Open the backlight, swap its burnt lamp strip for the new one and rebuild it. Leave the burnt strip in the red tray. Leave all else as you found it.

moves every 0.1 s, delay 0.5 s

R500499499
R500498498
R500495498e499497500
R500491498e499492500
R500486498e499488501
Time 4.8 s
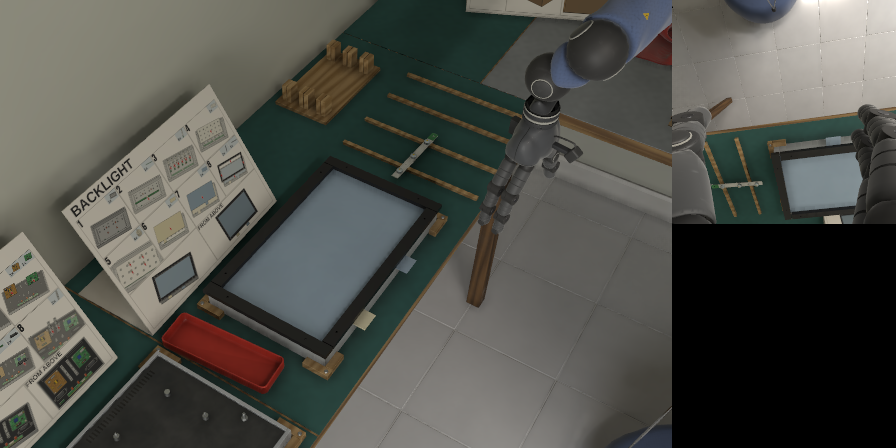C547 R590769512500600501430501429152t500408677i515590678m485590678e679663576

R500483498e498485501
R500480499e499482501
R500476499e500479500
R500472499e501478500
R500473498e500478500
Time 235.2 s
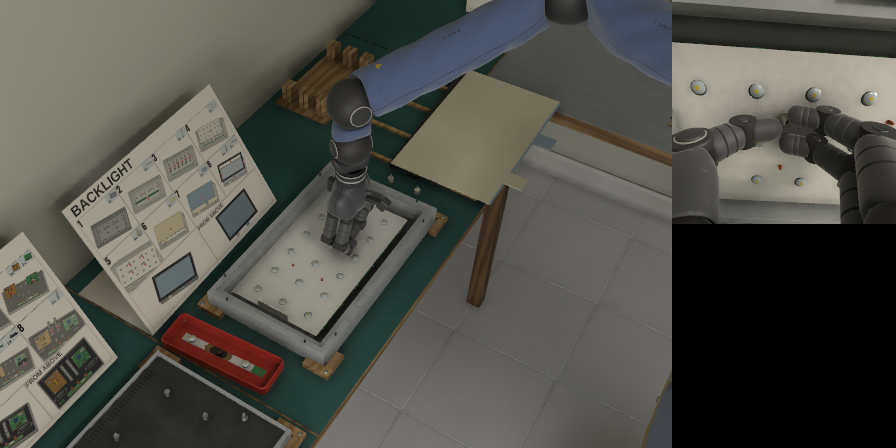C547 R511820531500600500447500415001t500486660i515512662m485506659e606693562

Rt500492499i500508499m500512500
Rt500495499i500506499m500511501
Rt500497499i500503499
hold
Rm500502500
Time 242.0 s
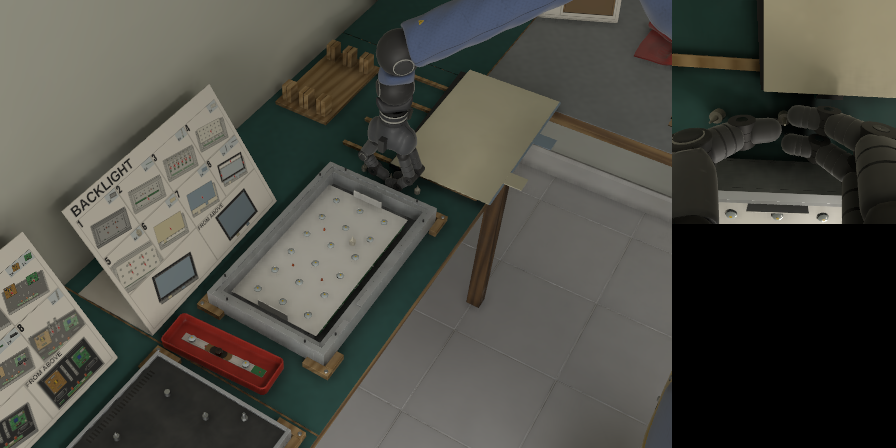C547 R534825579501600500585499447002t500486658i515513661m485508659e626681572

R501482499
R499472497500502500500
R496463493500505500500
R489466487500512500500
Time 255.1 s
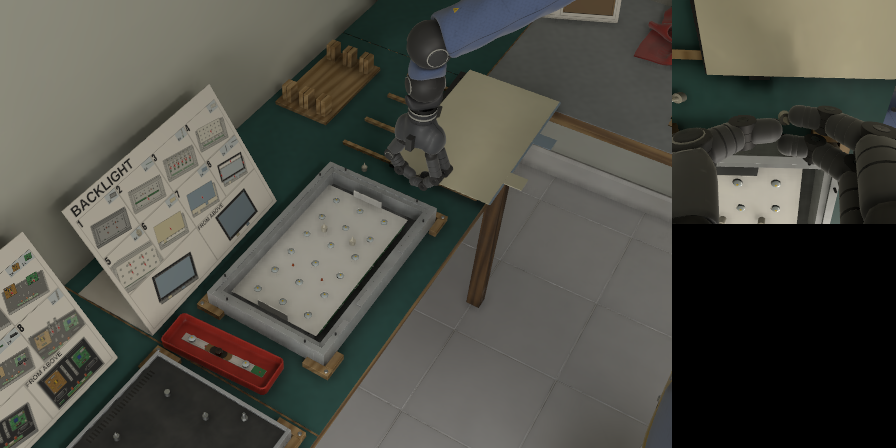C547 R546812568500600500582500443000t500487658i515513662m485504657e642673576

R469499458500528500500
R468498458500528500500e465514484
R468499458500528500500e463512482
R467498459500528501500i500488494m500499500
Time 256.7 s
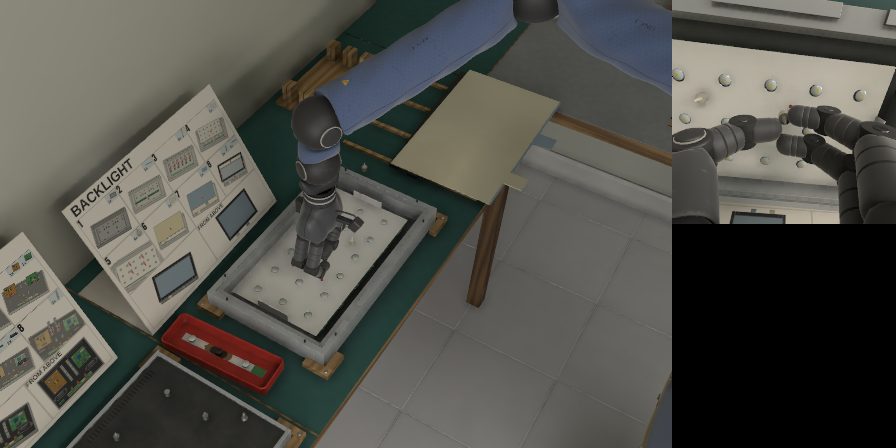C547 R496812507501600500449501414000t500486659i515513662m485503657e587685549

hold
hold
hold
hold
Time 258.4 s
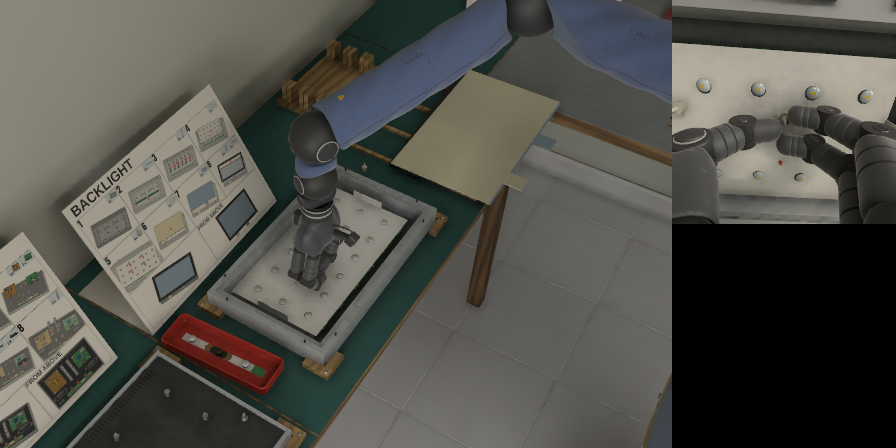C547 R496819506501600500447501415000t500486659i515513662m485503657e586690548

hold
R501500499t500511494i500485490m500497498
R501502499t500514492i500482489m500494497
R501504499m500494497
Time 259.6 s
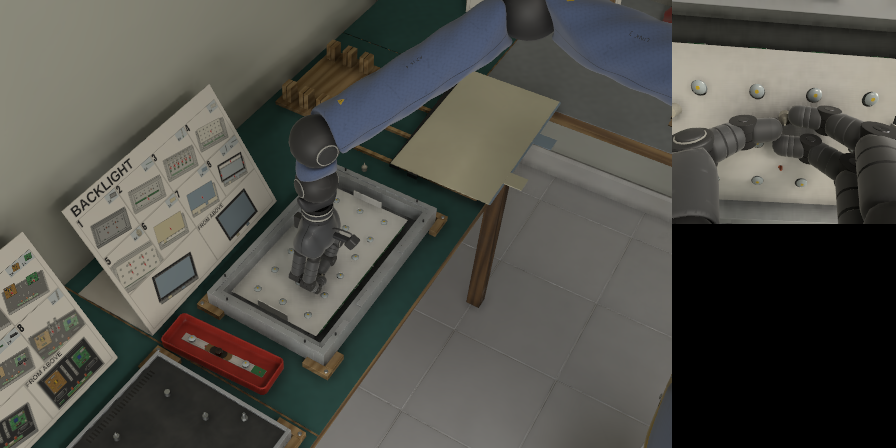C547 R496821506501600500447500415000t500487659i515513661m485500656e586692547

R501500498t500509495i500488496m500502501
R501499498t500507496i500490497m500504502
R501497498t500505497i500491497m500504502
R501496499t500504497i500492497m500504502
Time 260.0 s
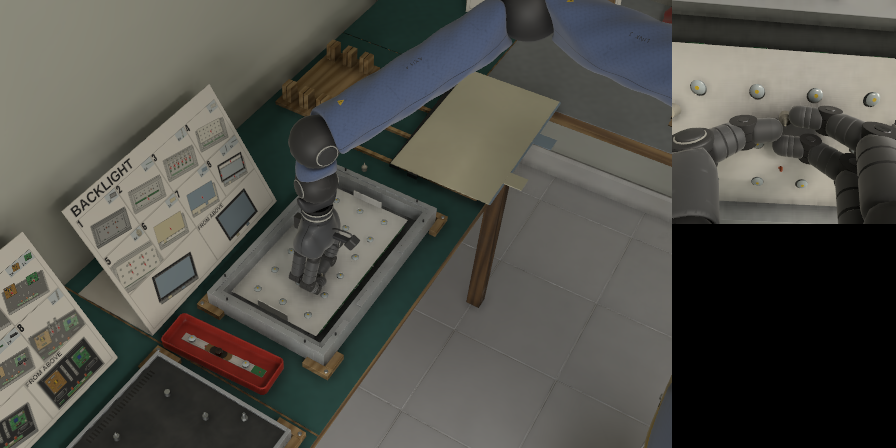C547 R496821506501600500447500415000t500487659i515514660m485500656e586692547

R501496499t500504498i500493498m500503502
Rt500503498
Ri500494497m500502501
hold
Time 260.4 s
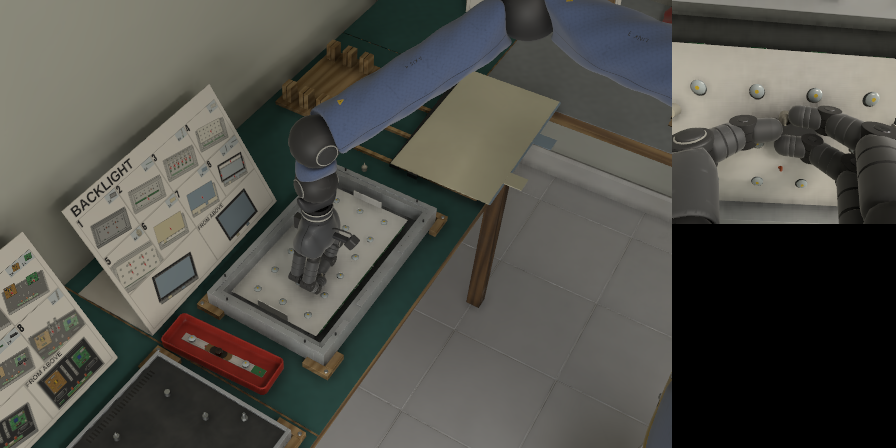C547 R496821506501600500447500415000t500487659i515513661m485502657e586692547

Rt500502499
Ri500496497
Rt500501500i500498499
R500497499t500499500i500501500
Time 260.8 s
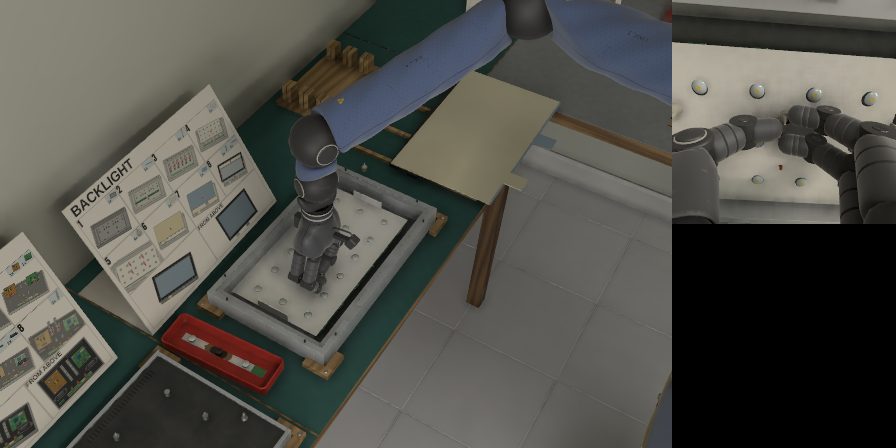C547 R496820506501600500447501415000t500487660i515513663m485506659e586692548

Rt500497500i500502500m500502500
Rt500496500i500504500m500504500
Rt500492499i500508499m500511500
Rt500493499i500508498m500512500
Ri500505498m500510501
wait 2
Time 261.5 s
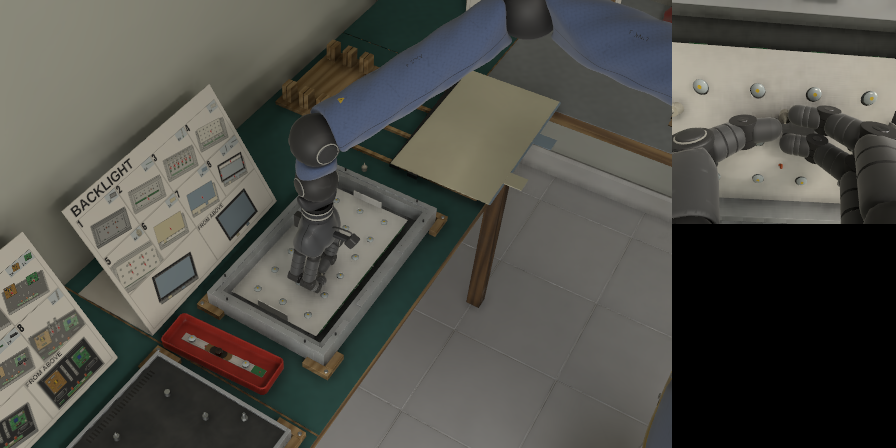C547 R496820506501600500447501415002t500486660i515514663m485507659e586691548

R501497499i500499500
R501488500
R502478504500498500500
R506473518500490500500
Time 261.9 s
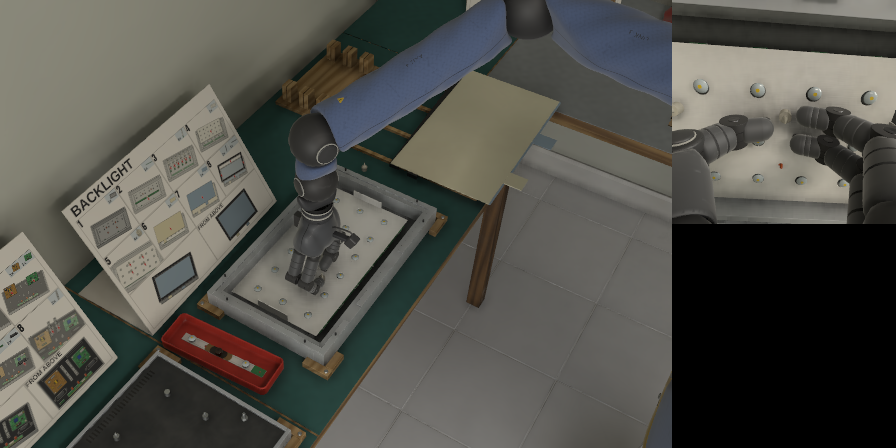C547 R496820506501600500447501415019t500478659i515521661m485518659e586691548

R511476534500481500500e516476515
R514484547500473500500
R515493554500470499500
R516499558500468499500
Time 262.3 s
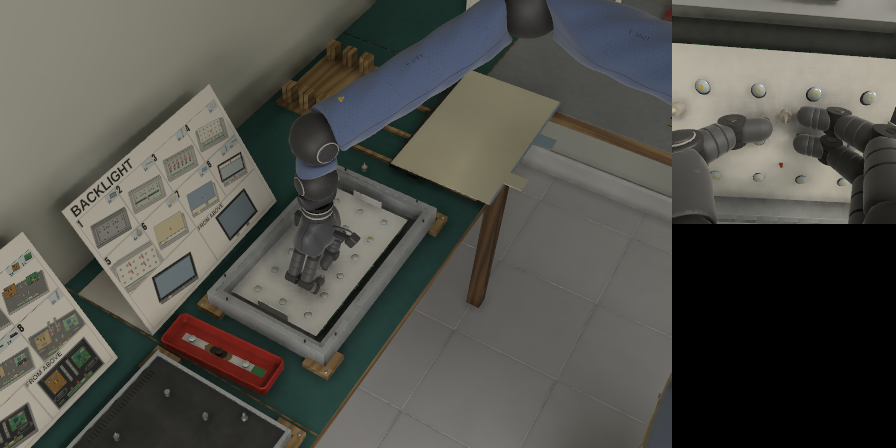C547 R496818506501600500447501415021t500477659i515521660m485520660e587690548

R516499557500468500500
R517498559500468500500e520487513
R517498558500468500500e518487511
R516497557501468501500e516489509
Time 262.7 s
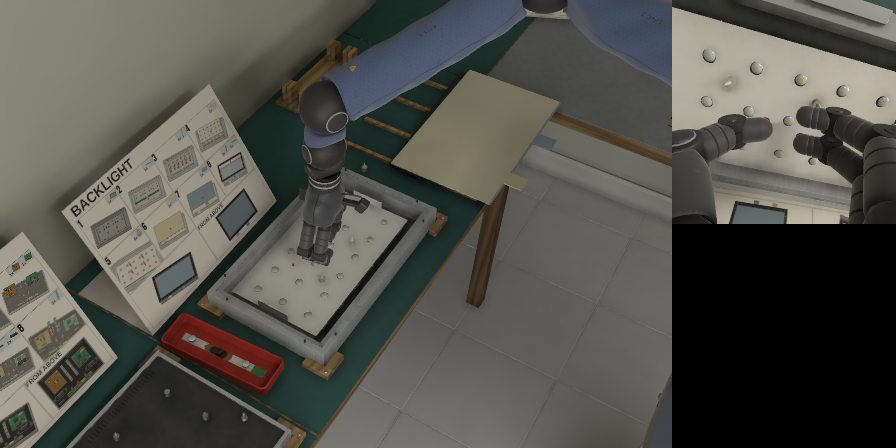C547 R499809519500600500469500405021t500477659i515521660m485521660e593681554

R517499556501468500500e513493507
R517497558501468500500e512491506
R516498556501469500500e510495505
R516501554501470500500e511510507
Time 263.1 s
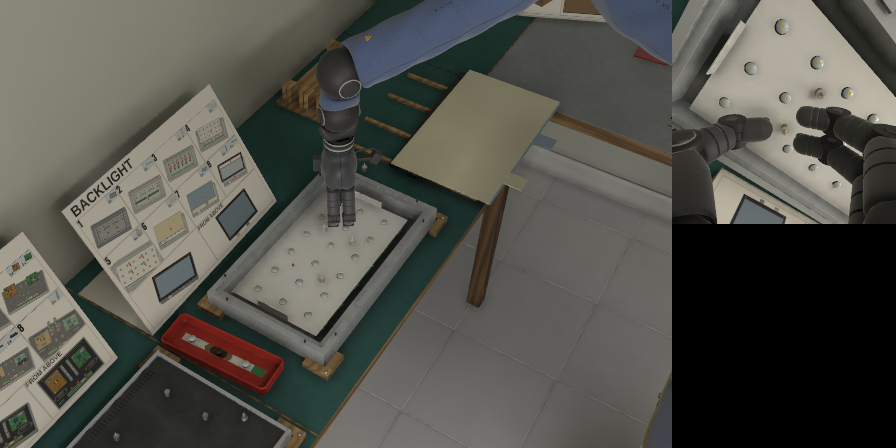C547 R506810544501600500515499401021t500477659i515521660m485521660e603676560

R513504547501473500500e511523508
R510513531501482500500e504525504
R506519515501491500500
R501513502
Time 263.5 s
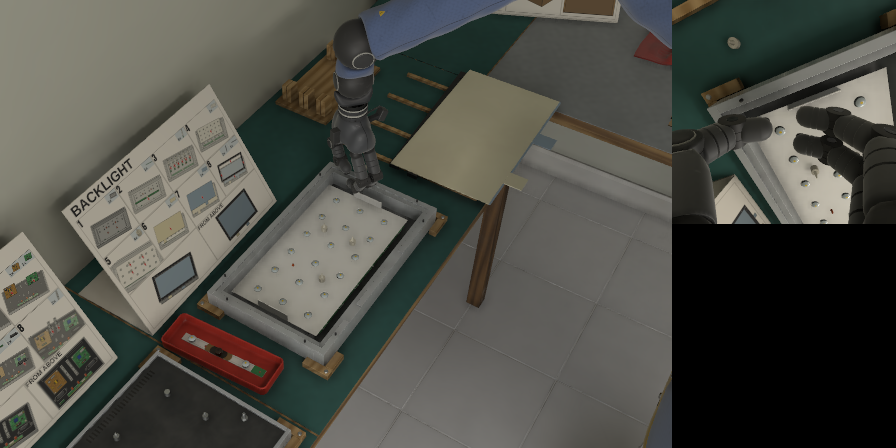C547 R513810568501600500558499418021t500477659i515521660m485521660e610670563

R500504498
hold
hold
hold
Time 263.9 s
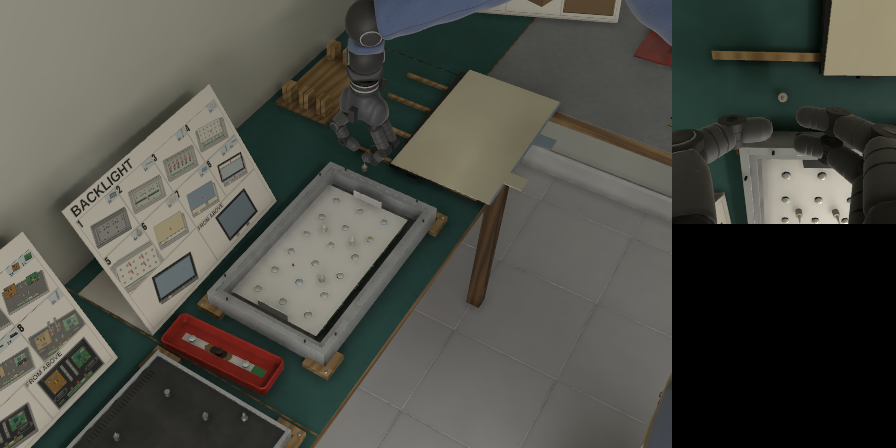C547 R519812587501600500583499444021t500477659i515521660m485521660e615675566

hold
hold
R499498498
hold
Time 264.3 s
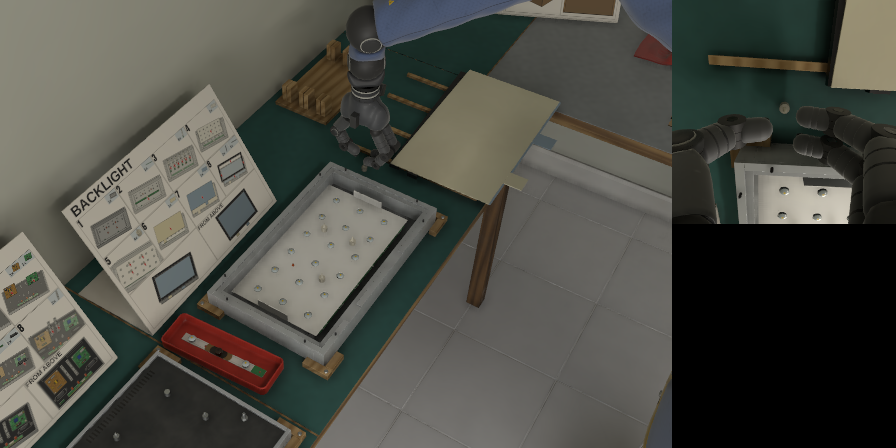C547 R519816588501600500584500447021t500477659i515521660m485521660e614678566

hold
hold
R501504498
R501511498
R501516498500499501500
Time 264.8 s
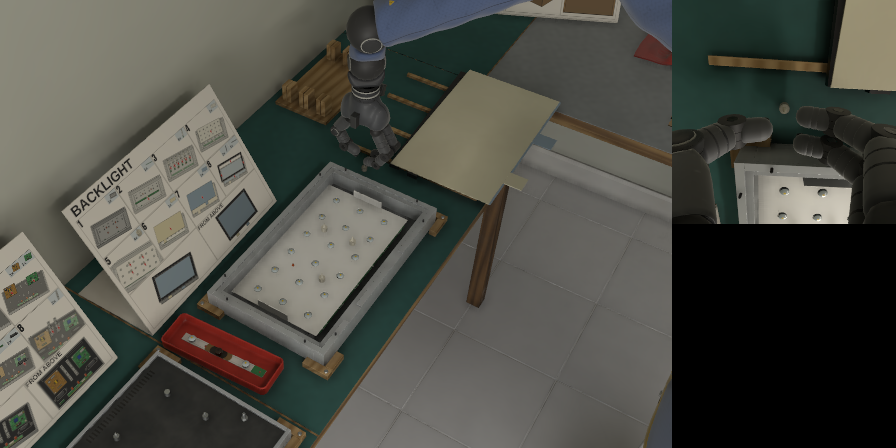C547 R519816588501600500584500446021t500477659i515521660m485521660e614678566

R500516498
R501513499
R501509498500500500500
R501504498
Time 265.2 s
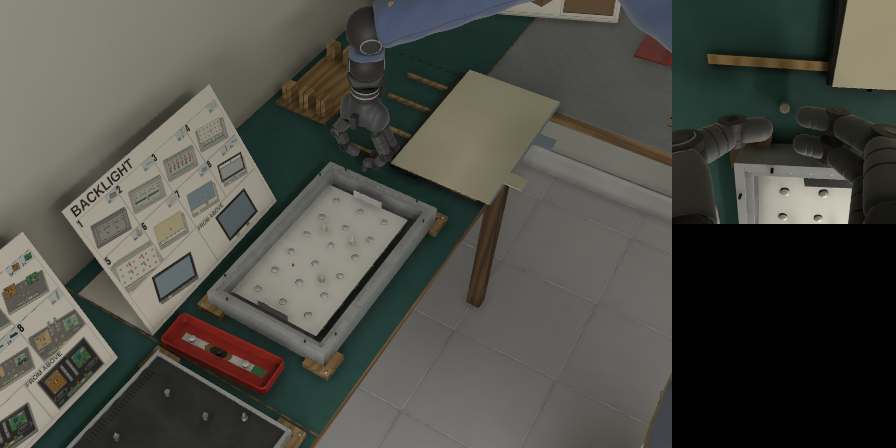C547 R519818588501600500584500446021t500477659i515521660m485521660e614678566

hold
R500498499
hold
Rt500505500i500495500m500496500
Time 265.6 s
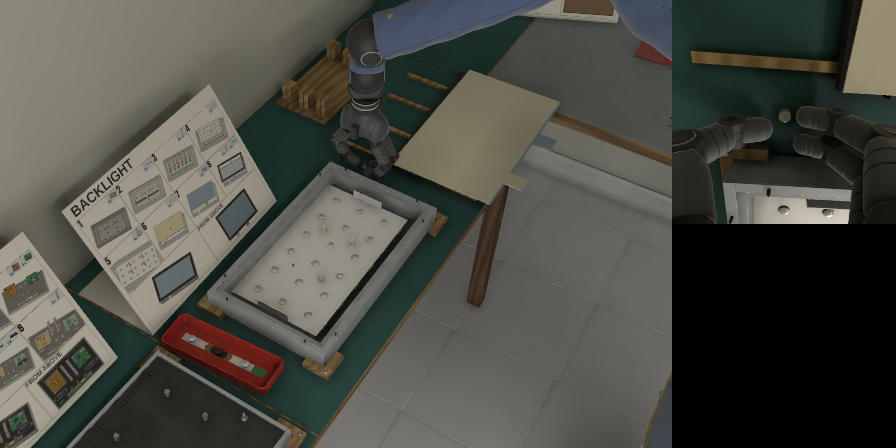C547 R519825588500600500585500447021t500477659i515521660m485521660e613683566

Rm500495500
Rt500505500i500494500m500495500
Rt500504500i500494500m500495500
Rt500503500i500494500m500495500
Rt500503500i500494500m500495500
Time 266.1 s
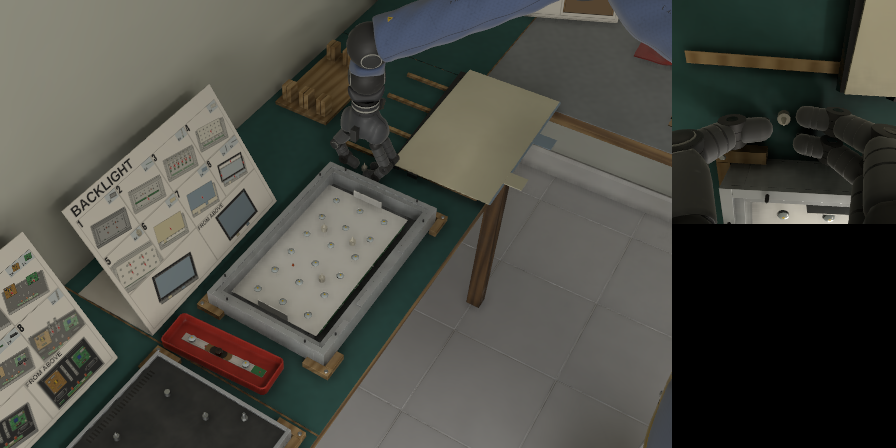C547 R519826588500600500585500447021t500477659i515521660m485520660e613684565

Rt500504500i500494500m500495500
Rt500499499i500499499m500495500
Rt500501498i500497498m500500499
Rt500504496i500495496m500499498
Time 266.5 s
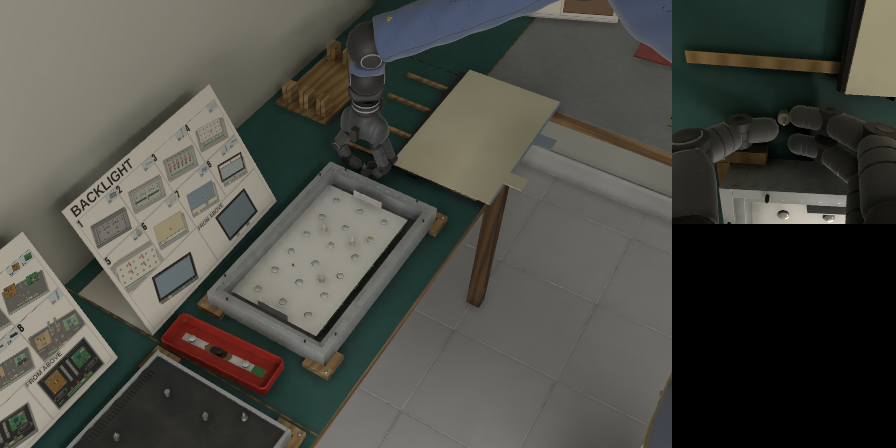C547 R519826588500600500585500447008t500483659i515514661m485514660e613684565

Rt500507496i500494496m500497497
Rt500508496i500493496
Ri500492496
hold
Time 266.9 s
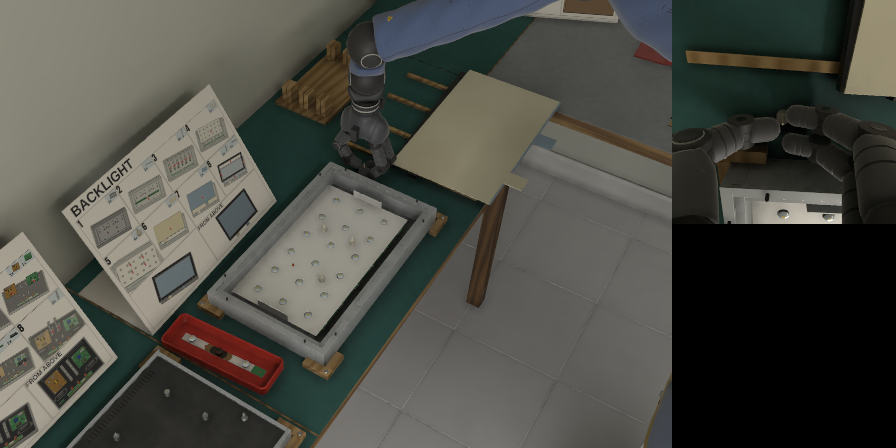C547 R519825588500600500585500447003t500484659i515511661m485509660e613684565

Ri500491495m500499500
R501496499i500490495
R500493499
R500485498
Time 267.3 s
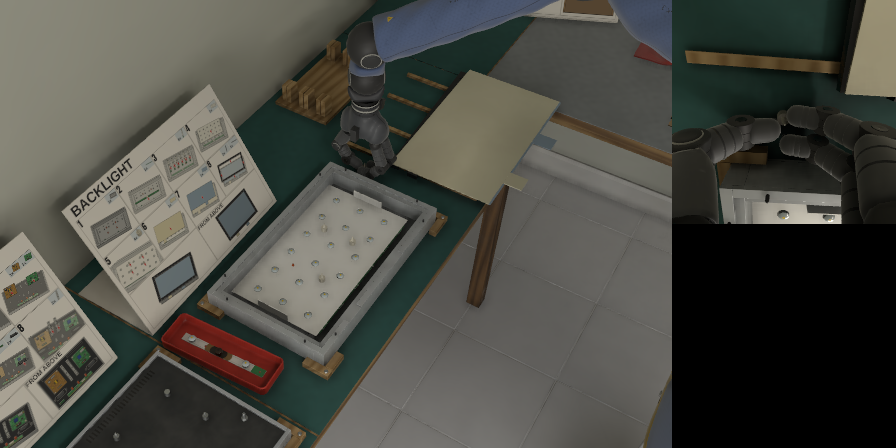C547 R519826588500600500585500447001t500485658i515512661m485506657e612684565

R500477497500501500500
R498467494500503500500
R494462488500507500500
R487470473500516499500e491490496
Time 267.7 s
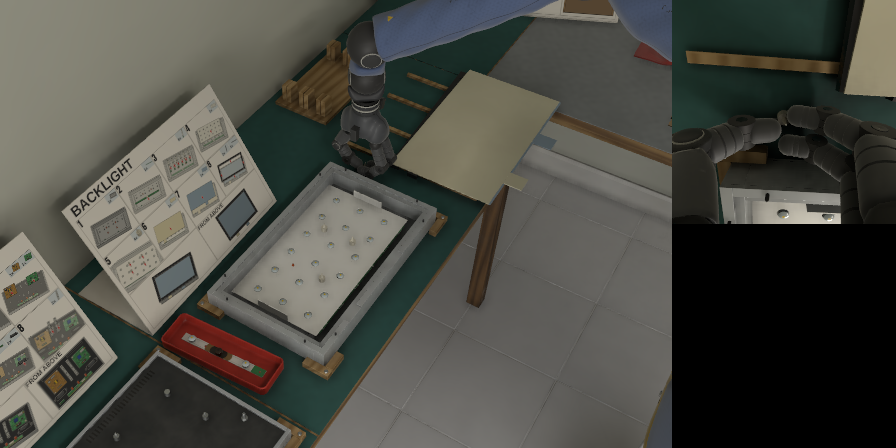C547 R519825588500600500585500447001t500486658i515512662m485505657e613684565

R480484460500524499500t500506497i500489494m500499500e483500492
R477495453500527499500
R476499453500528500500
R477498454500528500500
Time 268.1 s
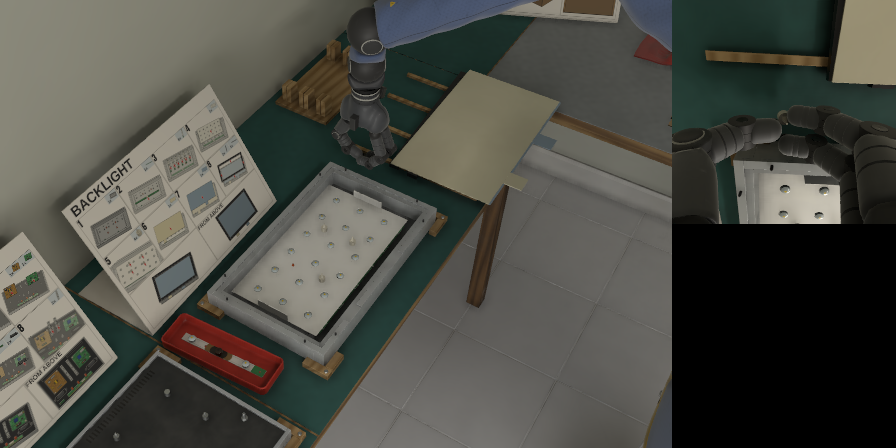C547 R518815587499600500583501445000t500486658i515512662m485505657e615679567

R478499453499528500500
R477498453499528500500e475513485
R477499452500528500500
R477499453500528500500t500506498i500488493
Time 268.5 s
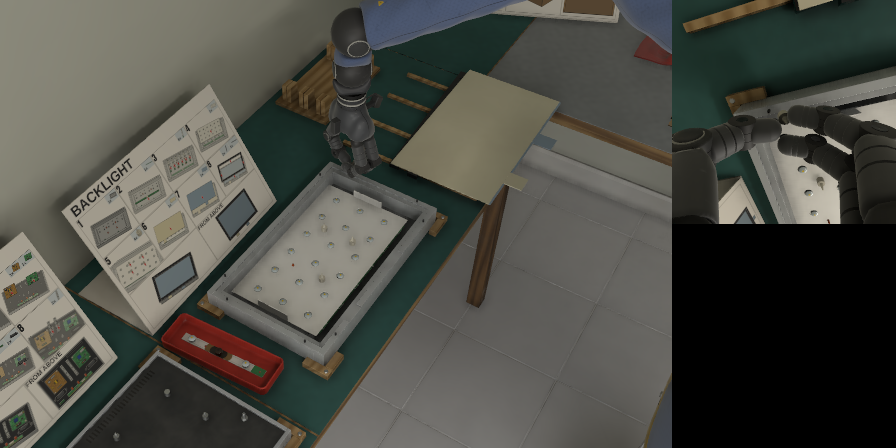C547 R510809571500600501560500420000t500486658i515512662m485505657e611677564

R477499454500527500500
R477498454500528500500e472512479
R478499454500528500500e468500476
R476497454500528500500e470500474
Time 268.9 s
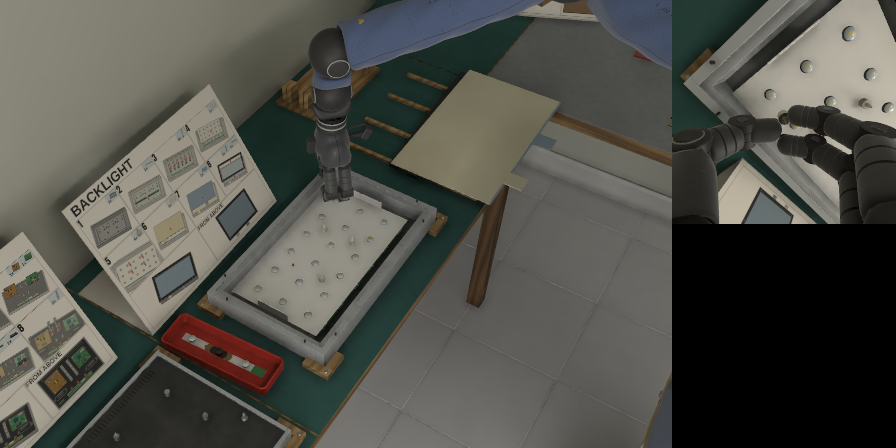C547 R500809552500600500523500403000t500486658i515512662m485504657e603682560

R477499456500526500500e469502473
R483508464499521500500e476503477
R488515474500515501500
R495519487500508500500
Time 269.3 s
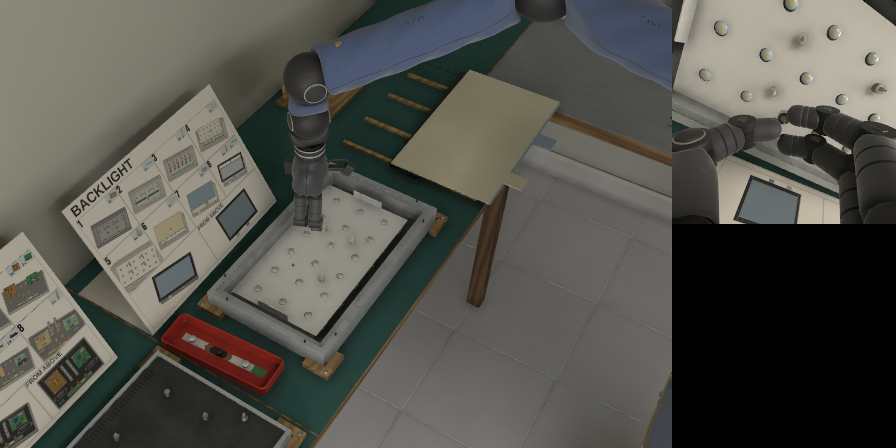C547 R490809533500600500483501401000t500486660i515512662m485504657e592686553

R499514496
R501509499
R501505498
hold
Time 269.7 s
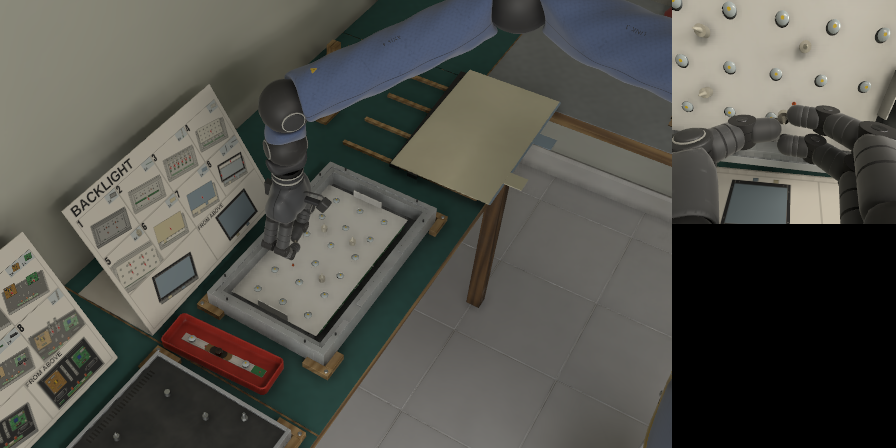C547 R482811517501600500451500413000t500486660i515512662m485504657e581685543

hold
hold
hold
hold
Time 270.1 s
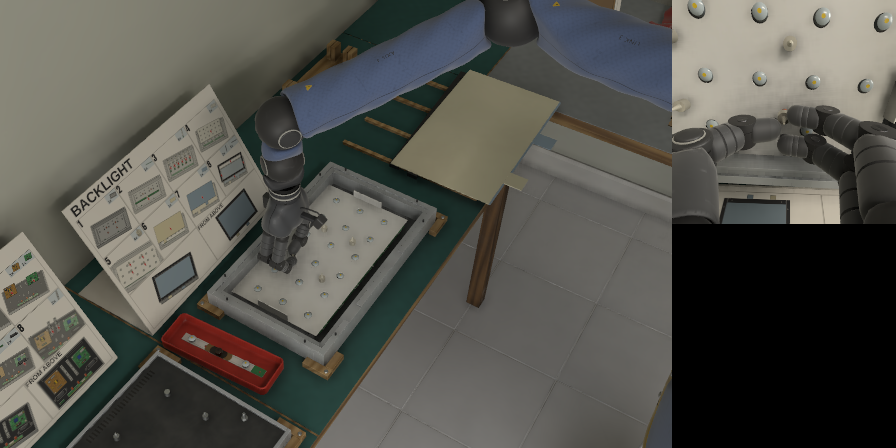C547 R481817515501600500447501415000t500486660i515512662m485504657e578690540

hold
R501498500
hold
hold
R501499498
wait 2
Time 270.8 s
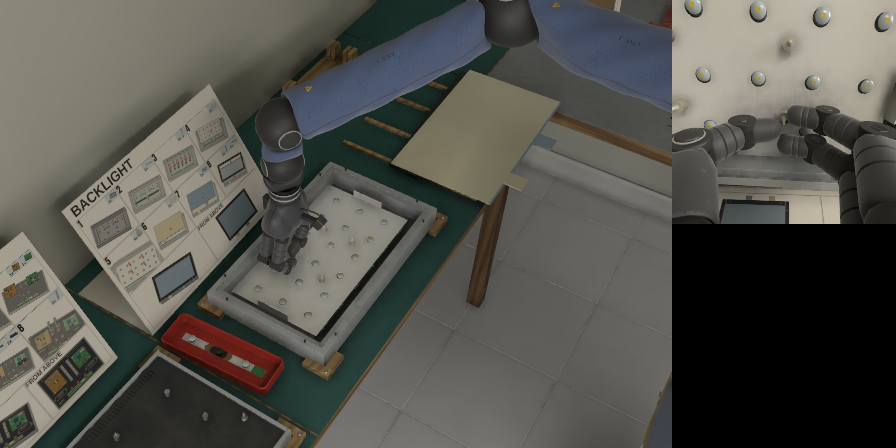C547 R481818515501600500447500415000t500486660i515512662m485504657e578690540

R500500498
R500502498
R500503498
R500503498
R501502498
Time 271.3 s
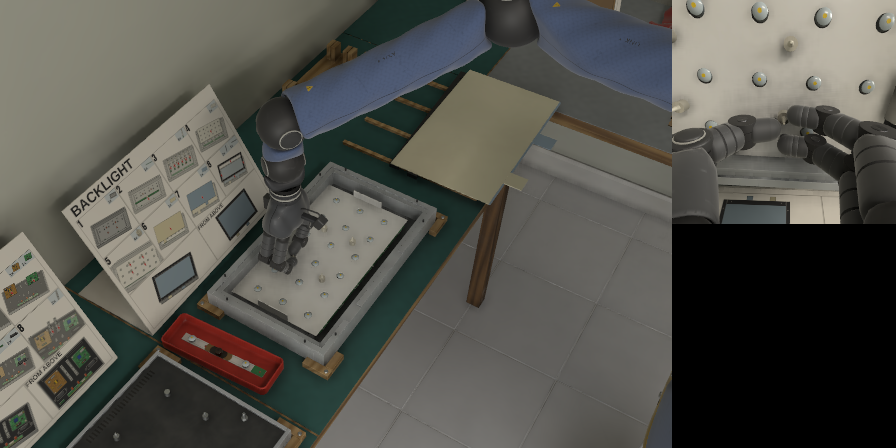C547 R481818515501600500447500415000t500486660i515512662m485504657e578690540

R501502499
hold
hold
hold
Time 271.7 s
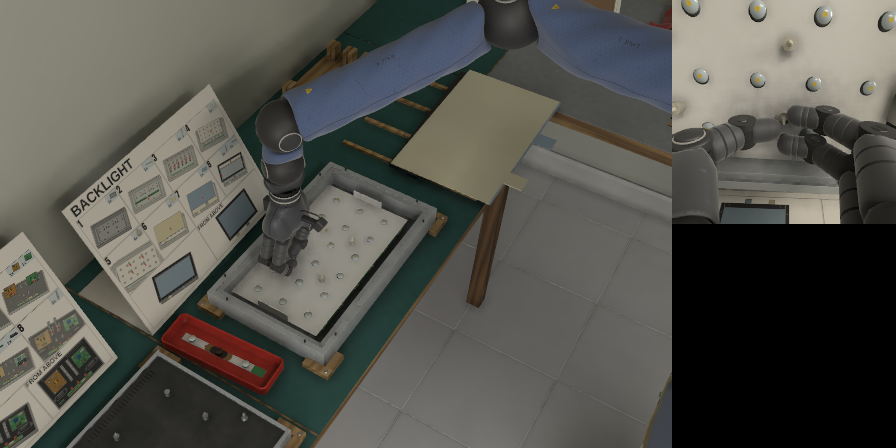C547 R481819515501600500447500415000t500486660i515512662m485504657e578691540

R501501499t500508495i500487491m500499499
R501503499t500513492i500483489m500495497
R501504499t500514492i500482489m500494497
R501505498i500481489
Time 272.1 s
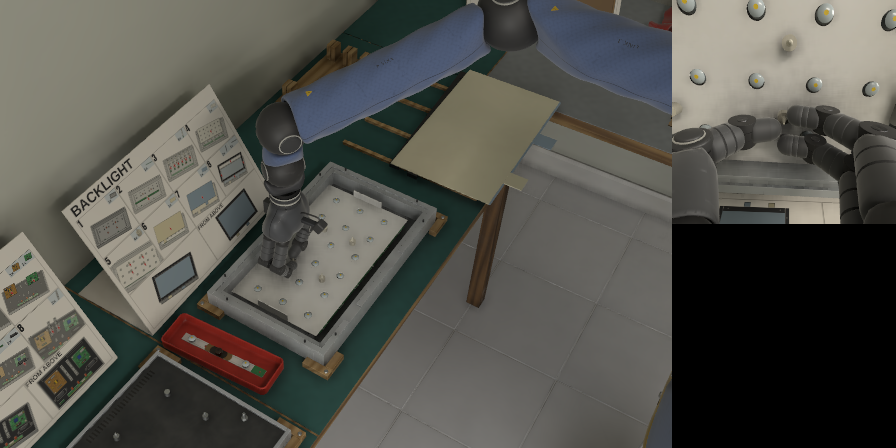C547 R481820515501600500447500415000t500486660i515512662m485504657e578692540

R501507498t500514492
R501508498i500481488
hold
Rt500516490i500483491
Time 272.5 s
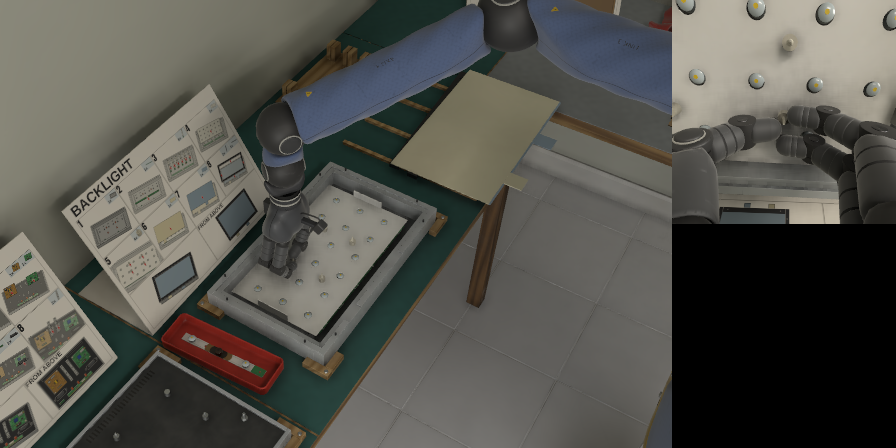C547 R481820515501600500447500415000t500486659i515512661m485502656e578692540

R501507499
hold
R501506498t500514491i500484493m500499500
R501503498t500510494i500486494m500502501
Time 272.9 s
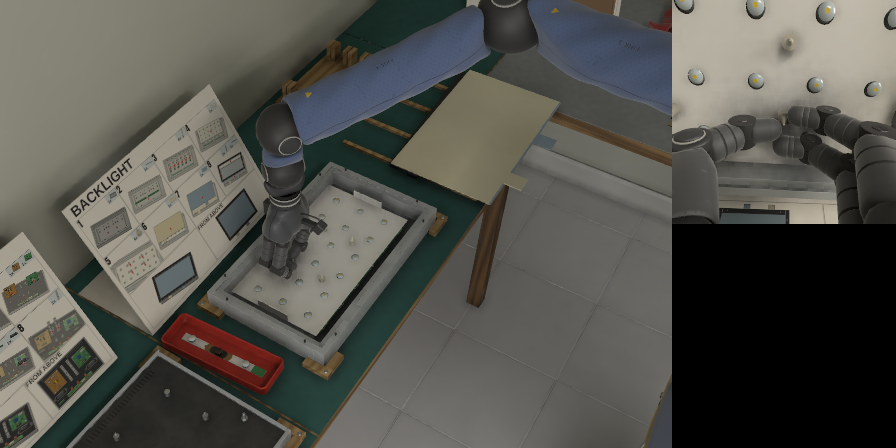C547 R481821515501600500447500415000t500486659i515512661m485500655e577693539

R501500498t500507496i500489496m500504502
R501498498t500506497i500490496m500505503
R501497498t500505498i500491497
R501496498t500504498i500492497m500503502
R501495498t500503498i500493497m500503501
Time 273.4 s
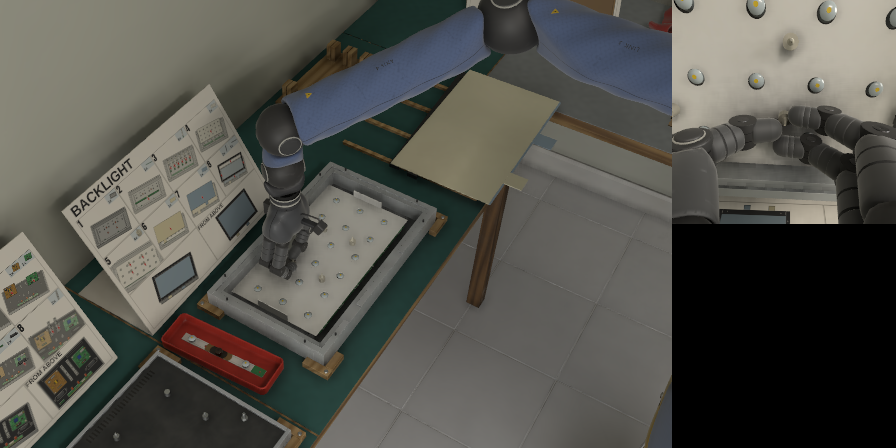C547 R481821515501600500447500415000t500486659i515513661m485500655e577693539

Ri500494497
Rt500503498m500502501
hold
Rt500502498
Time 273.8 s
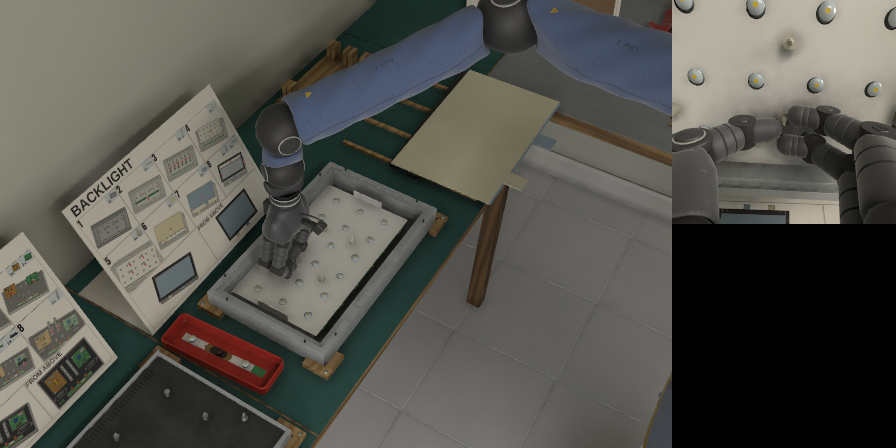C547 R481821515501600500447500415000t500486659i515512662m485504658e578692540

Rt500502499i500496498
Rt500501499i500499499
Rt500499500i500501500
Rt500498500i500503500m500502500
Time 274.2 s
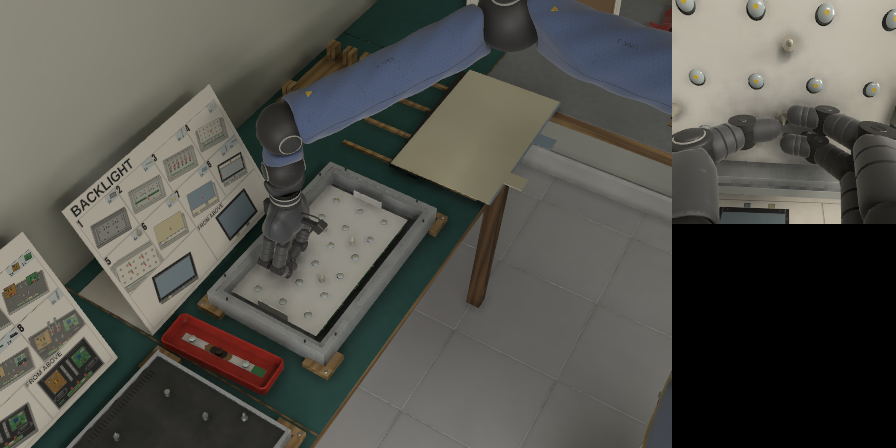C547 R481820515501600500447500415001t500486660i515512662m485507659e578692540

Rt500496500i500504500m500504500
Rt500492499i500509499m500511500
Rm500511500
Rt500496499i500506498m500509501
Ri500502499
hold
R500498499
R500495499
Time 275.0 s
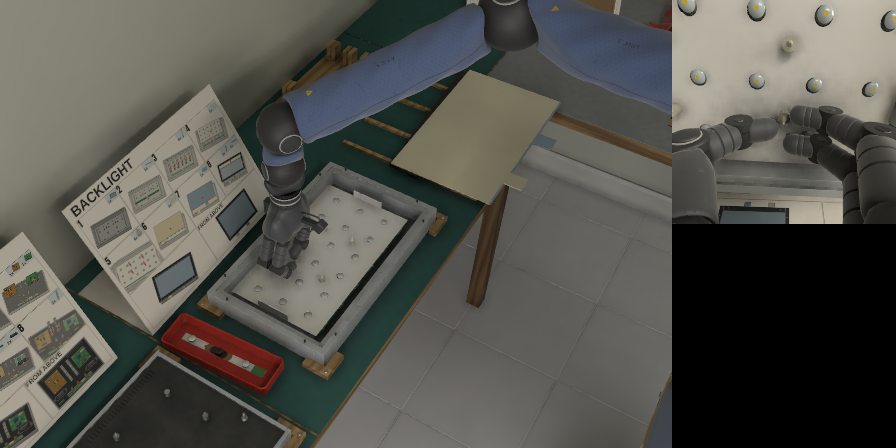C547 R481820515501600500447500415010t500481660i515516662m485512659e578692540

R500490499
R501484499e499492500
R501477498e501488501
R501468498e501484502
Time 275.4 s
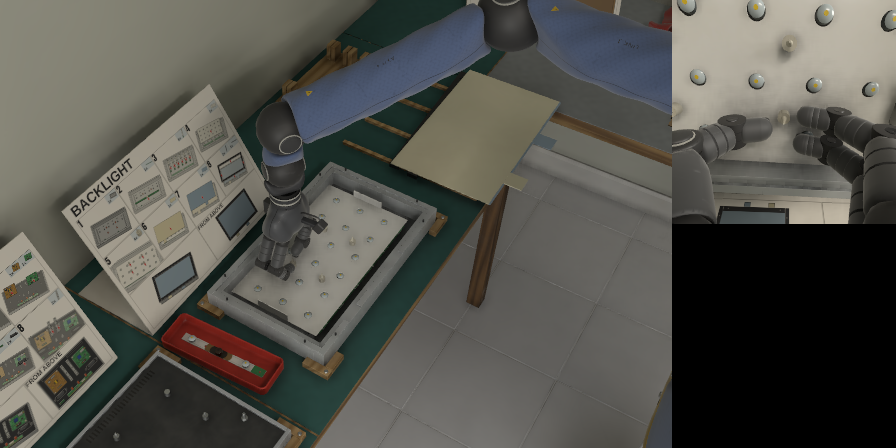C547 R481820515501600500447500415021t500477659i515521660m485520660e578692540

R500463499e500480501
R500466499e498474499
R500474499e496473496
R500484499
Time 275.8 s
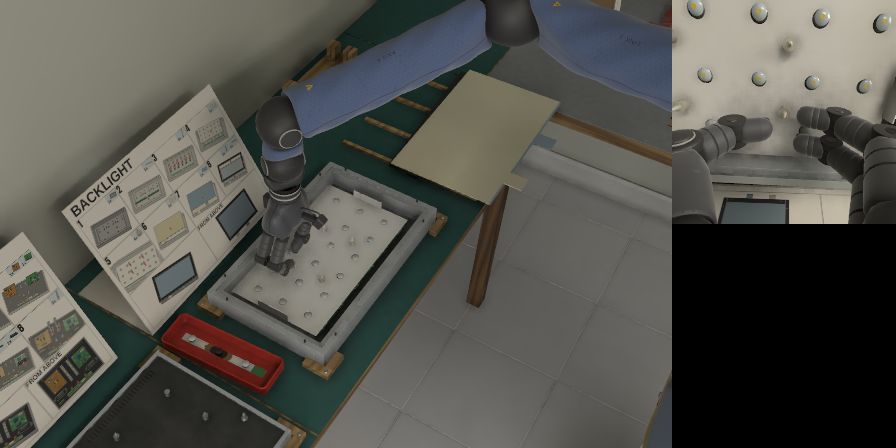C547 R481816515501600500447500415021t500477659i515521660m485520660e578690540

hold
hold
hold
Rm500501500
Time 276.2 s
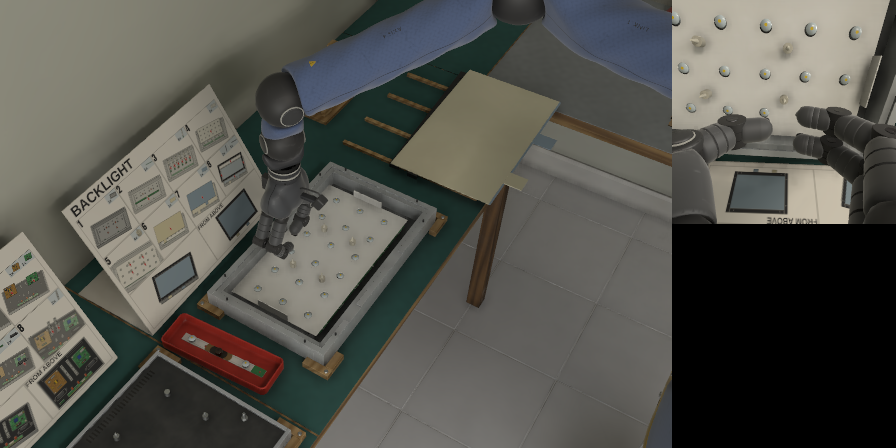C547 R481802515500600500447500415021t500477659i515521660m485520660e580680542

Rt500492508i500508507m500509508
Rt500471519i500529518m500530518
Rt500449520i500547519m500547519
Rt500447510i500554510m500553510
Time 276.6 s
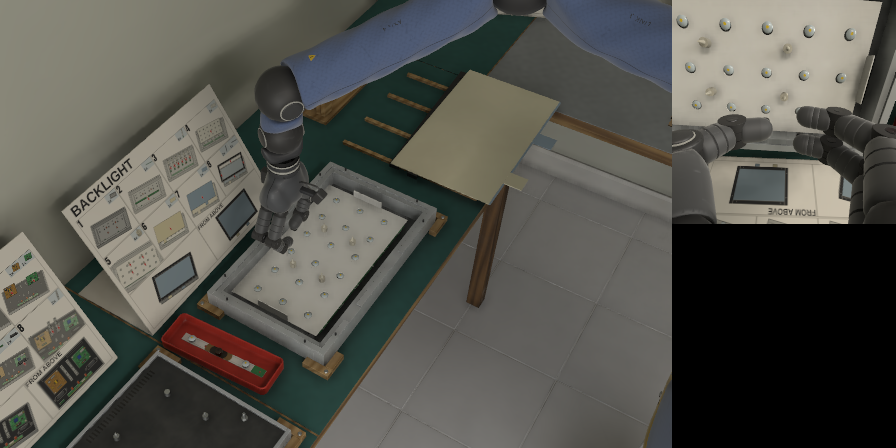C547 R481800515501600500447500415021t500477659i515521660m485520660e579675541

Rt500464500m500537501
Rt500478496i500521498m500520498
Ri500511498m500511498
hold
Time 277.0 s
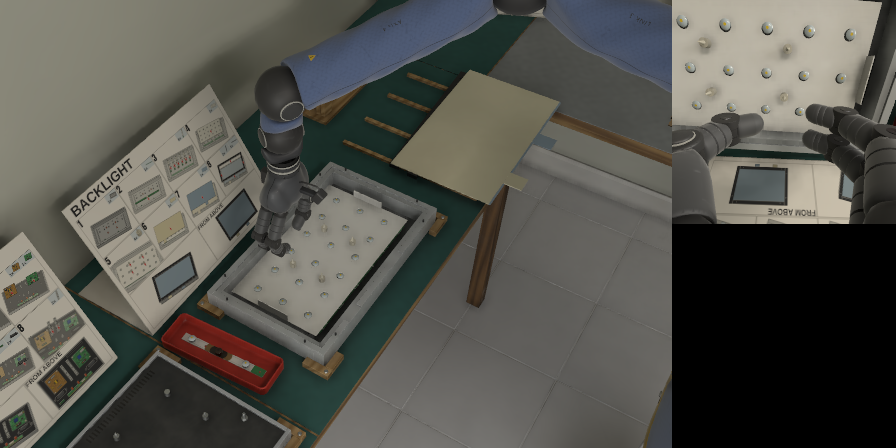C547 R481800515501600500447500415057t500459673i515539674m485539674e579675541

hold
B493502500
B481505500
B466508500
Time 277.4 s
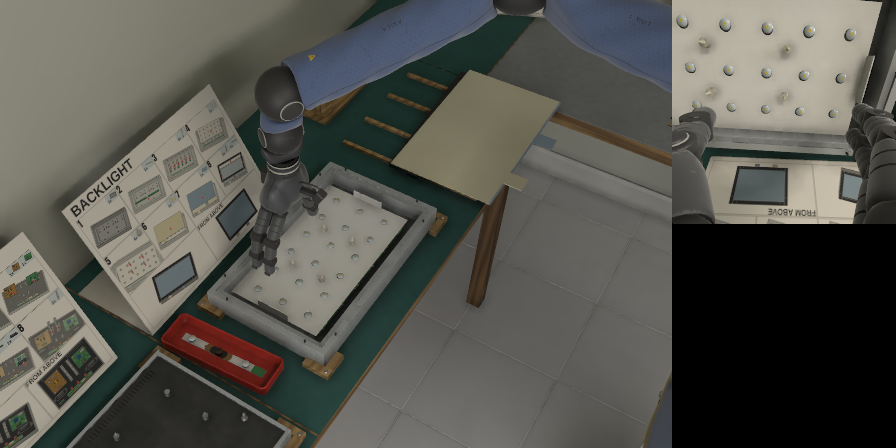C547 R481800515501600500447500415152t500411677i515586679m485585679e579675541

B455510500
B446512500
B440514500
B438514500
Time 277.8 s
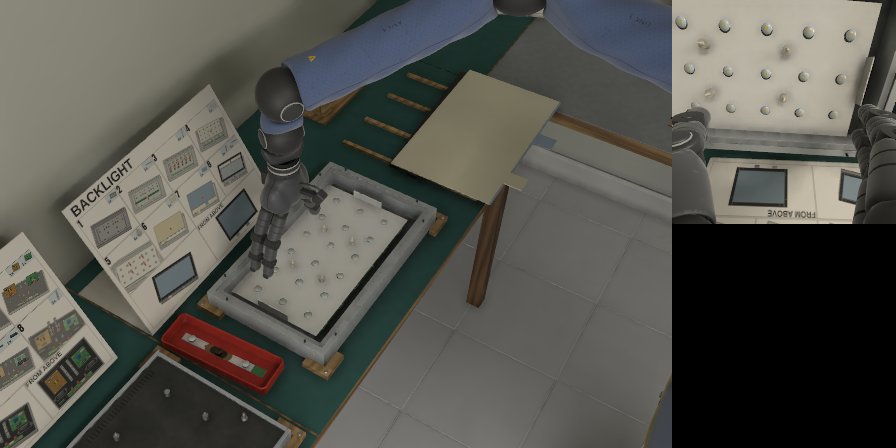C547 R482801514501600500447500415152t500408677i515591678m485590678e580675541

B441514501
B446513501
B456510500
B468507500
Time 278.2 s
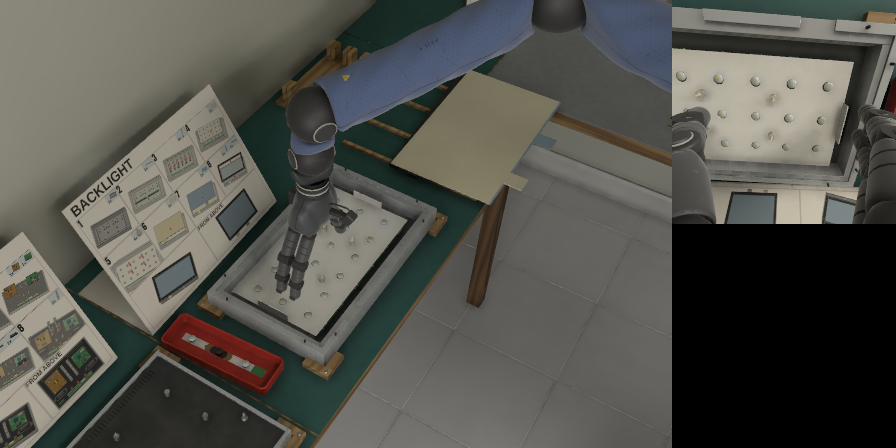C547 R497800499501600500447501415152t500407677i515591678m485590678e593675528

B482504500
hold
hold
hold
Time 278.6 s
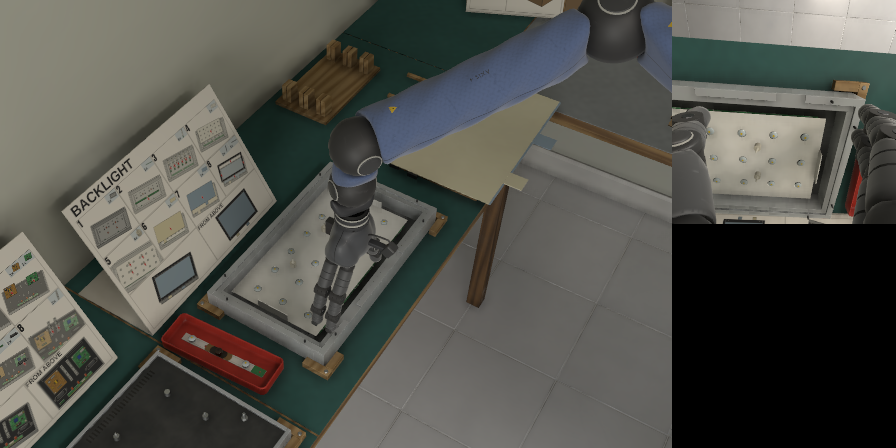C547 R513800482501600500447501415152t500408677i515591678m485590678e609676510

hold
hold
hold
hold
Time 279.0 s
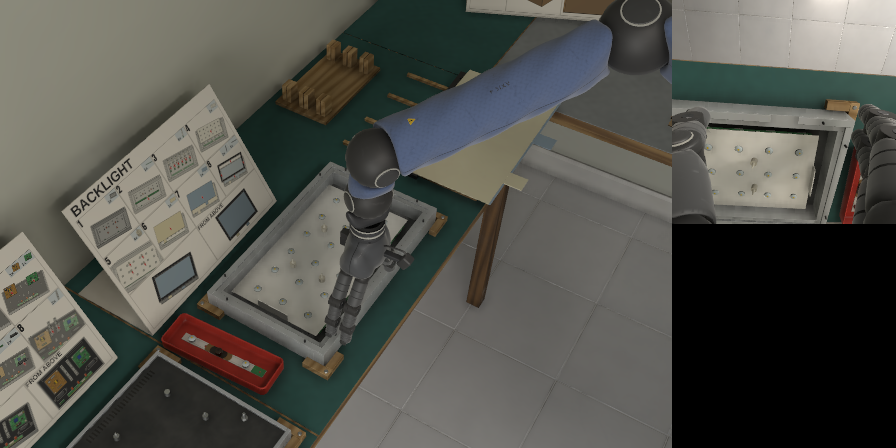C547 R517800477501600500447500415152t500408677i515591678m485590678e615676503

hold
R505492503502498500500t500506500i500495500m500495500
R513486509504495501500t500512500i500488500m500488500
R527488520507490502500t500511499
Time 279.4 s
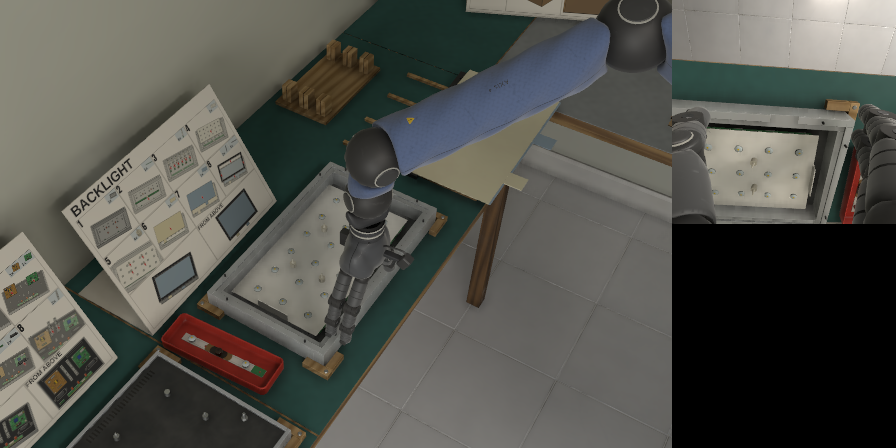C547 R517800477501600500447501415152t500408677i515591678m485590678e616675504

R540497530510485503500t500510499i500490499m500490499
R548502538513481503500t500508499i500490499m500490499e537485529
R551503541514480503500t500507500i500489499m500489499e539483528
R552503541515480503500t500506500i500489500m500488500e544485529
